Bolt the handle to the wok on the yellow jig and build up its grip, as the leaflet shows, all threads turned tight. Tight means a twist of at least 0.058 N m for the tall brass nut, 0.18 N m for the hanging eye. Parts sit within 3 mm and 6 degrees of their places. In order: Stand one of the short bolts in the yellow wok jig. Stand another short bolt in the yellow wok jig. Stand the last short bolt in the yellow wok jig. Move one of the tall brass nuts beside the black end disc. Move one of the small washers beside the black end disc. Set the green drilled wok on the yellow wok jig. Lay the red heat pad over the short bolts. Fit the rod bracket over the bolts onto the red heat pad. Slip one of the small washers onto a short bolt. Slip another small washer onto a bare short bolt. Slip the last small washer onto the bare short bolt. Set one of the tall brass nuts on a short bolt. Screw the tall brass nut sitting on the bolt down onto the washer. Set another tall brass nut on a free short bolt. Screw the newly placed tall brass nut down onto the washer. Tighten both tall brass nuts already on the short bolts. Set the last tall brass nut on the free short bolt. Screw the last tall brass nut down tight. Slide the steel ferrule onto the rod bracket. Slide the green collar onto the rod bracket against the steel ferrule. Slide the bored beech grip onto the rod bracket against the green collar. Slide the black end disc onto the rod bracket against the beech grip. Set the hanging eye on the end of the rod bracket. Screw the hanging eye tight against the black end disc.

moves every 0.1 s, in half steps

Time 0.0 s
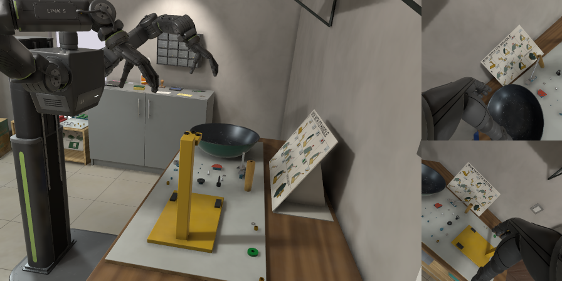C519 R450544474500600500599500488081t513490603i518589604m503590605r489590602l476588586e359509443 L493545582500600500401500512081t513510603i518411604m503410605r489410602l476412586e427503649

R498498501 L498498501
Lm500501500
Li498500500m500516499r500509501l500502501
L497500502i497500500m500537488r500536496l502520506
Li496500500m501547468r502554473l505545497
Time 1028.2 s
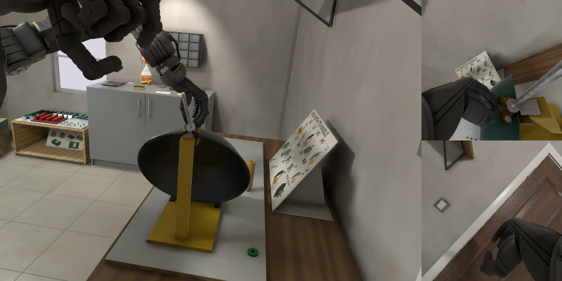C519 R483510320563577491576436489011t514523591i514556592m505536562r492534555l483533550e384526285 L491558444500600500408500460011t512472604i518447605m504448605r490448602l476446592e429495497

hold
Lt501502501
L497500499500516500500t501496500i500505500m500505500r500505500l500506500
L499502498500544500500
L498502501500554500500t500495500i500505500m500505500r500505500l501507499e481512537
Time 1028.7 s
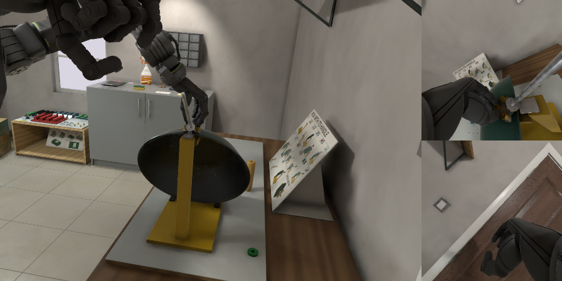C519 R483510320563577491576436489011t514523591i514556592m505536562r492534555l483533550e384526285 L491558443500600500405500469007t513470605i518450606m504452605r490451602l476450592e428496499

L498502501500540500500t500501500i500500499m500505500r500506500l501506499
L498500504500532500500t500501500m500505500r500505500
L498498501500542500500t501495498i499504499m500500499r500505500l500503500
L499498498499560498500t501491498i499506499m500499499
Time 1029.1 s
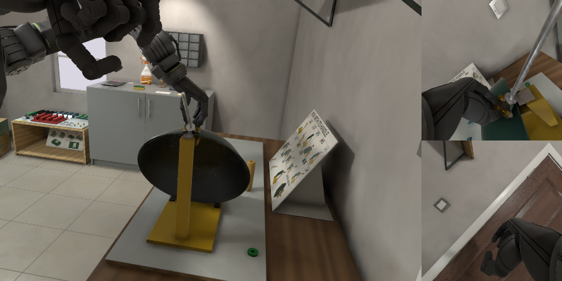C519 R483510320563577491576436489011t514523591i514556592m505536562r492534555l483533550e384526285 L491559444499600500400499493004t512470605i518450605m504457605r490457603l477456591e426498504

L500498500499572498500
L498498501499576498500i500506498
L499500503500576500500t501494498e488524525
L500498500499562498500
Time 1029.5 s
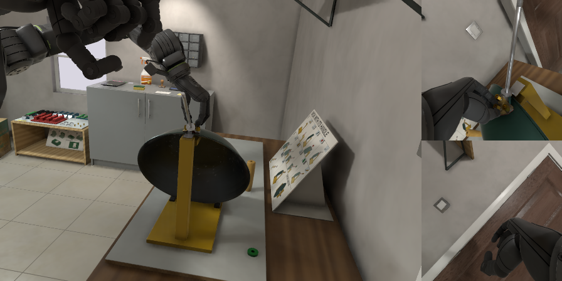C519 R483510320563577491576436489011t514523591i514556592m505536562r492534555l483533550e384526285 L491559444499600500406499535003t513468605i517451606m504455605r490458602l477457592e422502510

L499498498499540498500t500497499i500505499
Li500504499
Lt500495498
Lt500494498
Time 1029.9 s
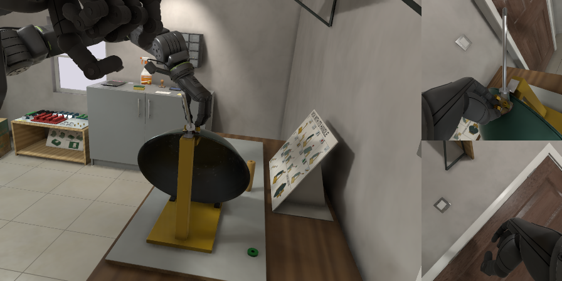C519 R483510320563577491576436489011t514523591i514556592m505536562r492534555l483533550e384526285 L492559444500600500414500551004t513470605i517452606m504455605r490458602l477457592e422504511

Lt500493498i500504499
Lt500494499i500503499
L497500499t500498500i500501500
L498500501t500501500i500499500r500499500
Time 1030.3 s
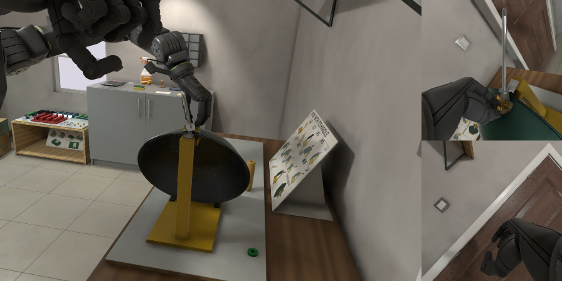C519 R483510320563577491576436489011t514523591i514556592m505536562r492534555l483533550e384526285 L492559444500600500414500551004t512470605i517452606m504455605r490458602l477457592e422504511

L497498502501496502500t500502500m500498500r500498500l500498500
L497498502501486502500t500502500i500497500m500497500r500497500l500497500
L498498501501458502500t500503500i500497500m500496500r500497500l500496500
L497500499500430500500i500496500r500497500
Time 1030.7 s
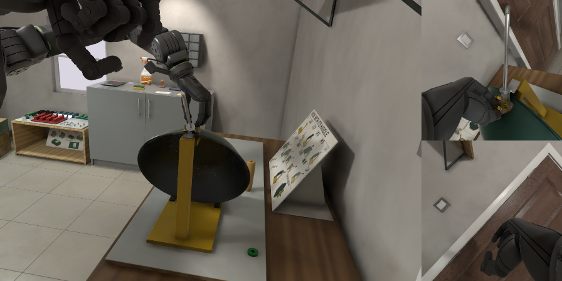C519 R483510320563577491576436489011t514523591i514556592m505536562r492534555l483533550e384526285 L492558444499600500410499544008t512472605i517450605m504452605r490456602l477454592e422503511

L496500498500408500500i500496500e524462453
L496498498501398497500m500498500l500499500
L497496499501394497500i500500499r500494500l500494500
L497496499501400497500i500501500m500498501r500494500l500494500
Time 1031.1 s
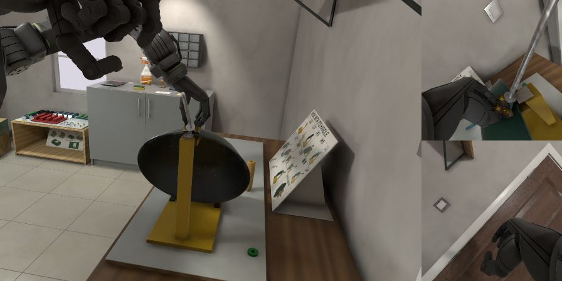C519 R483510320563577491576436489011t514523591i514556592m505536562r492534555l483533550e384526285 L491559444499600500401499489013t512474605i517447605m504450605r490453602l477451592e426497503

L497496502502428499500e527480443
L497498502t500499499
Lt502499500r500499500
Lt502500500
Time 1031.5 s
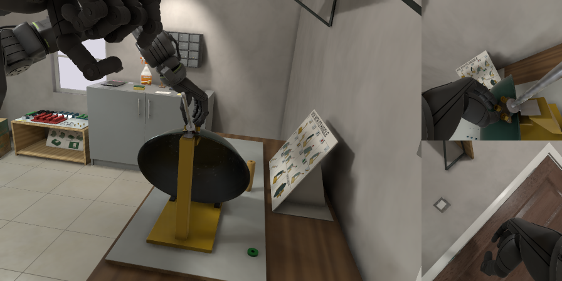C519 R483510320563577491576436489011t514523591i514556592m505536562r492534555l483533550e384526285 L491559444500600500409500460012t511473604i517448605m504448606r490448602l477446592e429495496

hold
Lt502501500
L499500498500514500500
L499500498500542500500
L499498498500552500500
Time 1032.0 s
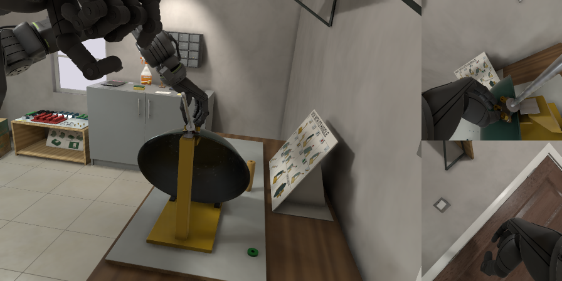C519 R483510320563577491576436489011t514523591i514556592m505536562r492534555l483533550e384526285 L491559443499600500406500467011t512472604i517448605m504448606r490448602l477446592e428495498

L498498501499540498500
Lt502502501
Lt500501501
Lt499500500
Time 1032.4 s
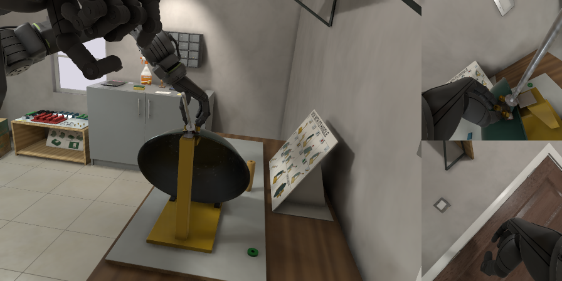C519 R483510320563577491576436489011t514523591i514556592m505536562r492534555l483533550e384526285 L491558444500600500401500484013t514474605i517448605m504448606r490448602l477446592e426497502

hold
L497500502500504500500t499496500i500503500m500503500r500503500l500503500
L497500502500528500500t500495500i500505500m500506500r500506500l500505500e493504514
L497500502500550500500t500495500i500506500
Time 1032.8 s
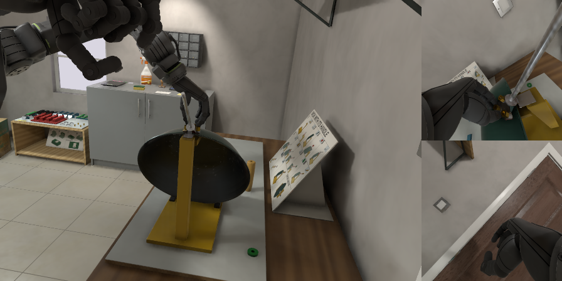C519 R483510320563577491576436489011t514523591i514556592m505536562r492534555l483533550e384526285 L491559443500600500401500485010t512472605i517449606m504450606r490449602l477448592e426498503

L498500501500548500500t500499500i500501500m500506500r500506500l500505500
L497500502500534500500t500497499i500503499m500501499r500506500l500506500
L498500501500536500500t501492498i500505498m500501499
L500500500500550500500t501491497i500506498
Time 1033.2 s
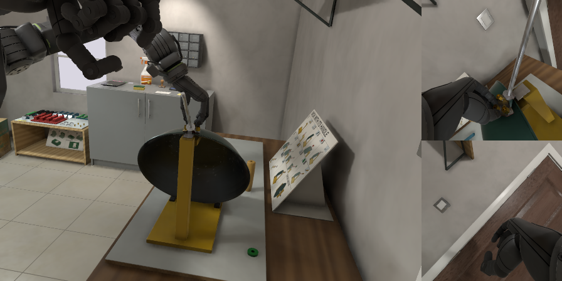C519 R483510320563577491576436489011t514523591i514556592m505536562r492534555l483533550e384526285 L491559444500600500401500510004t512470605i518450606m504455605r489457603l476455592e424500507

L500500500500566500500l501502500
L500498500499568498500t501494498e492524520
L499498498499550498500t500495499i500505499r500501500
Lt500496499
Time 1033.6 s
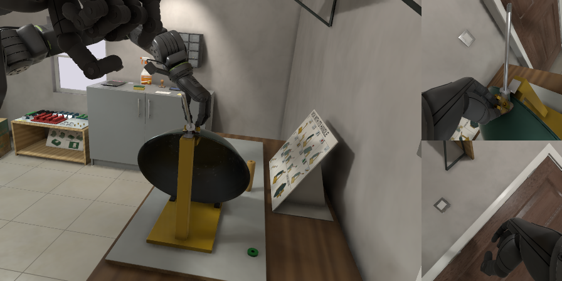C519 R483510321563577491576436489011t514523591i514556592m505536562r492534555l483533550e384526285 L492559444500600500412500547003t513469605i517451606m504455605r490458603l477457592e422503511

L498500497500510500500t500495499
L496500498t500494498
Li500503499
Lt500493498
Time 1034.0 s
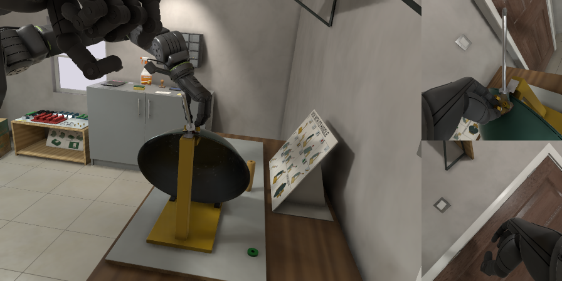C519 R483510320563577491576436489011t514523591i514556592m505536562r492534555l483533550e384526285 L492559444500600500414500551003t512470605i518452606m504455605r490459603l477457592e422504511

Lt501492498i500504499
Lt500496499i500502499
L498500501t500501500i500501500
L498498501500498500500i500499500m500499500r500499500l500499500
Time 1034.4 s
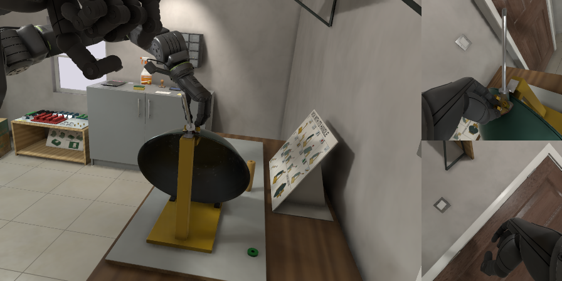C519 R483510320563577491576436489011t514523591i514556592m505536562r492534555l483533550e384526285 L492559444500600500414500551004t512470605i518452606m504455605r490459603l477457592e422504511

L497498502500494500500t500502500i500498500m500498500r500498500l500498500
L497498502500474500500t500502500i500497500m500497500r500497500l500497500
L497498499501444502500t500503500i500496500m500496500r500496500l500496500e511474476
L496500498501416502500t500503500i500495500m500496500r500496500l500496500e522476464
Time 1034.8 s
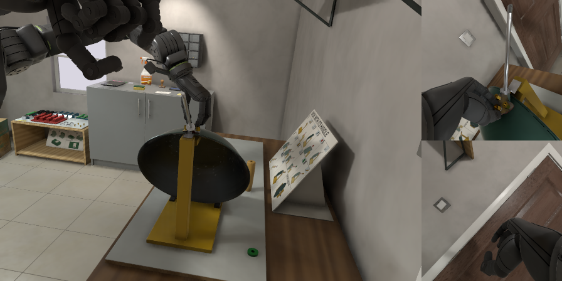C519 R483510320563577491576436489011t514523591i514556592m505536562r492534555l483533550e384526285 L491559444499600500408499539009t512473605i517450606m504452605r490456602l477454592e422502510

L496498498500400500500i500495500
L496498498501396497500
L498496501501394497500i500500499m500498501r500495500l500494500e537468430
L497498502502412499500t501499500i500502500r500494500
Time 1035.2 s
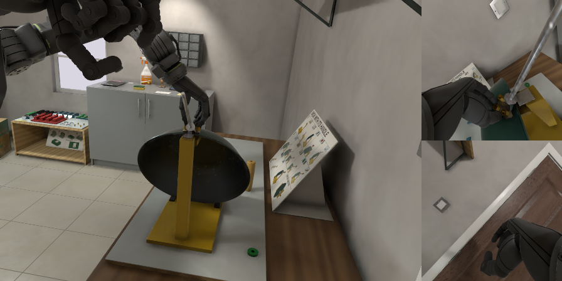C519 R483510320563577491576436489011t514523591i514556592m505536562r492534555l483533550e384526285 L491559443499600499402499482014t512475605i518446605m504449605r490453602l477451592e427498502

L497498502502444499500
hold
L498498501
hold
